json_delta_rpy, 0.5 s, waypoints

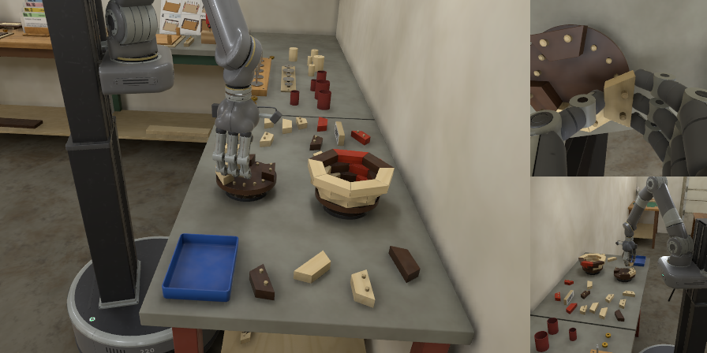R 304 -403 112, 0 0 -100, -47 -88 0, 28, tips 0 -27 176, 30 24 178, 0 24 178, -30 24 178. Base. Camera 153 -1326 610, 20 85 -49, 98 -22 3

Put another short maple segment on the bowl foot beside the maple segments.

{"arm": {"position": {"x": 1.2, "y": 0.8, "z": -13.9}, "rotation": {"roll": -1.4, "pitch": 1.2, "yaw": 0.0}, "grip": 0.09, "thumb": {"thumb_x": 0.0, "thumb_y": 27.8, "thumb_z": -11.9}, "index": {"index_x": 0.0, "index_y": -16.9, "index_z": -5.9}, "middle": {"middle_x": 0.0, "middle_y": -13.6, "middle_z": -4.4}, "ring": {"ring_x": 0.0, "ring_y": -16.6, "ring_z": -5.1}}}
